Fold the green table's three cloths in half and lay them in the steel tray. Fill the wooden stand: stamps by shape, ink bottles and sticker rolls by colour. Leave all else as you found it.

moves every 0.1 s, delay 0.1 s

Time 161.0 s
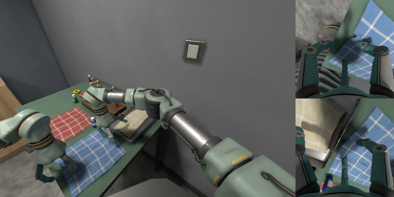C535 R454631348517598493440504420107t500397635i535520646m464521647e511566330 L415631305510599486463517591065t500540647i535479646m465480647e368567256 E481535

R505501497 L504501497t500501500
R507501495 L505501496
R508501495 L506500496t500501500
R508501494 L507500495
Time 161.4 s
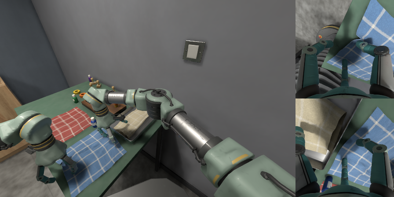C535 R455632348516599493440504420109t500397635i535520646m462521647e514566331 L416632305510599487463516591066t500541647i535479646m465480647e368568256 E481535

R509501494 L507500495
R509501494 L507500495
R508500494 L507499495
R505498496 L505496496t500498500
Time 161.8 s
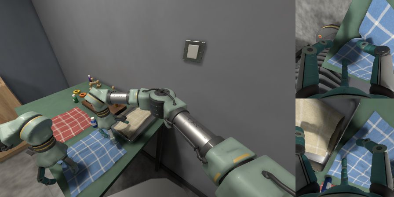C535 R457632347516599494440504420110t500397635i535520646m461521647e516566332 L417632303510599487463516591067t500543647i535479646m465480647e368568256 E481535

R502494498 L502493498
R500491500 L499490501t500498500
R498489501 L498489502
L498491501
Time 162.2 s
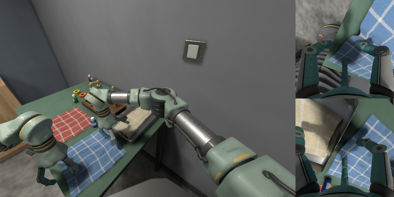C535 R457630346516598493440504420108t500397635i535520646m464521647e516565332 L418630303510599486463516591065t500541647i535479646m465480647e368567256 E481535

R500495500
hold
Lt500501500
hold
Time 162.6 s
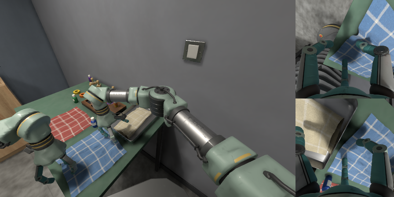C535 R457629347517598493440504420108t500397635i535520646m464521647e515564332 L417628303510599486463517591066t500541647i535479646m465480647e368566256 E481535

hold
L499499501499500500500
L497499502
L495498503
L495499503
L496501502
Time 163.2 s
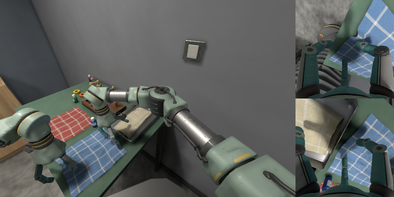C535 R457629347517598493440504420108t500397635i535520646m464521647e515564332 L416629304510598485463518591066t500541647i535479646m465480647e368566256 E481535

L499503501
L500505500
L501506499
L501506499
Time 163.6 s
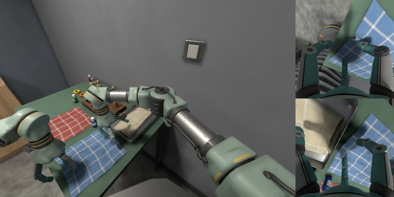C535 R457629347517598493440504420108t500397635i535520646m464521647e515564332 L415630305510598485463518591066t500541647i535479646m465480647e368567256 E481535

L501506499
hold
hold
L503501498
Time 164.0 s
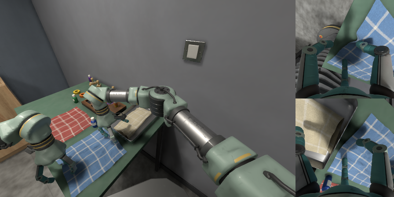C535 R457629347517598493440504420108t500397635i535520646m464521647e515564332 L415632305510598486463517591065t500541646i535479646m465480647e368568256 E481535

L505501496
L506501495499500499500
L508501494
L509501494
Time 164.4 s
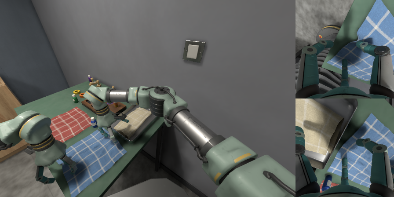C535 R457629347517598493440504420108t500397635i535520646m464521647e515564332 L415632304510599486462517591066t500542646i535479646m465480647e368568256 E481535

L509501494t500498500
L509501494
L508501494t500497500
L508501493t500496500
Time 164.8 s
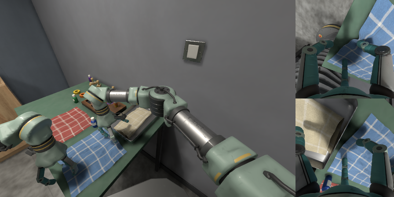C535 R457629347517598493440504420108t500397635i535520646m464521647e515564332 L417632303510599486462517591067t500543647i535479646m465480647e368568256 E481535

L508501493
L508501493t500495500
L508501494
hold
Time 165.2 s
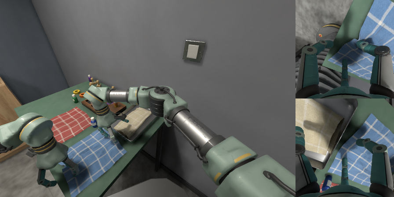C535 R457629347517598493440504420108t500397635i535520646m464521647e515564332 L419632302510599486462517591066t500542647i535479646m465480647e368568256 E481535

L505501496t500496500
hold
hold
hold
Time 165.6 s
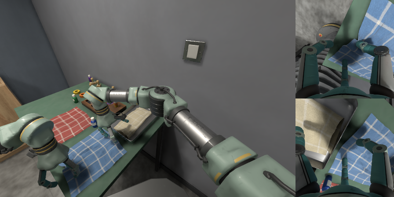C535 R457629347517598493440504420108t500397635i535520646m464521647e515564332 L420632301510598486462517591065t500541647i535479646m465480647e368569256 E481535

L504502498500500501500
L505502498502500502500
L506503499503500503500
L506503500503500503500
L506503500503501503500
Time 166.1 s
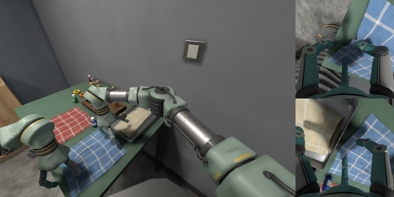C535 R457629347517598493440504420108t500397635i535520646m464521647e515564332 L420632301508599489461513591064t500539647i535479646m465480647e368569257 E481535

L506502500503501503500t500499500
L507502500504501503500t500501500
L506502501504500503500
L505502501t500502501
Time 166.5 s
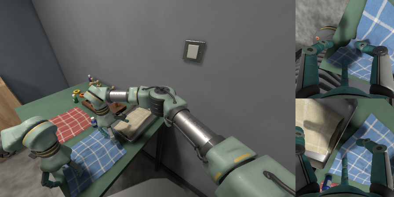C535 R457629347517598493440504420108t500397635i535520646m464521647e515564332 L421633302505600493461508592063t500538646i535479646m465480647e368569257 E481535

Lt500503501
Lt500504501
Lt500505501
hold
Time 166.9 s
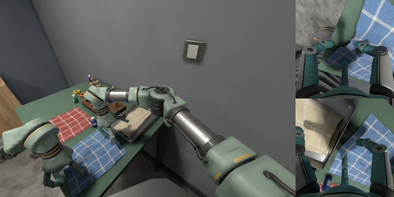C535 R457629347517598493440504420108t500397635i535520646m464521647e515564332 L422633302503600496461505592063t500538646i535479646m465480647e369569258 E481535

Lt500506501
Lt500486501m509505501
Lt500486501
L502501499499501500500t500485500m509505501
Lt500488498m510506499
Lm509505499
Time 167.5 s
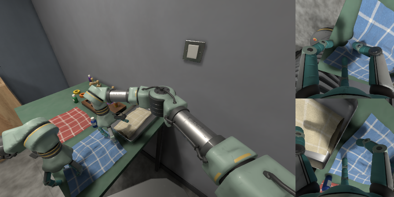C535 R457629347517598493440504420108t500397635i535520646m464521647e515564332 L422633303502600497461504592050t500528648i535479646m473485648e369569258 E481535

Lt500494499m507504499
hold
hold
hold
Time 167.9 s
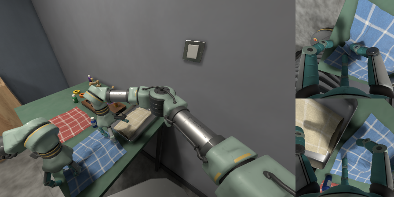C535 R457629347517598493440504420108t500397635i535520646m464521647e515564332 L422633303502600497461504592041t500524647i535479646m481489647e369569258 E481535

hold
hold
Lt500490499m508504500
Lt500487499
L502501497t500486499m509505499
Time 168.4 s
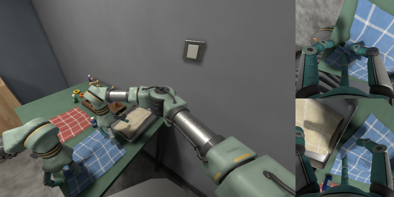C535 R457629347517598493440504420108t500397635i535520646m464521647e515564332 L422633303502600497461504592036t500520647i535479646m485491647e369569258 E481535

Lt500487497m510506497
Lt500490497
hold
hold
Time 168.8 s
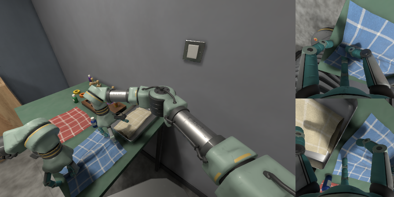C535 R457629346517598493440504420108t500397635i535520646m464521647e515564332 L422633303503600496461505592023t500509646i535479646m492494646e369569258 E481535

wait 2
R499499499501500500500
R496499500
R493500500502500501500
R492500500
R495502500
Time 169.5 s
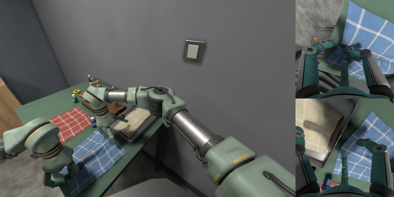C535 R455629347517598494440505420108t500397635i535520646m464521647e514564331 L422633303503600496461505592023t500509646i535479646m492494646e369569258 E481535

R498503500
R500505500
R501505499
R502505499
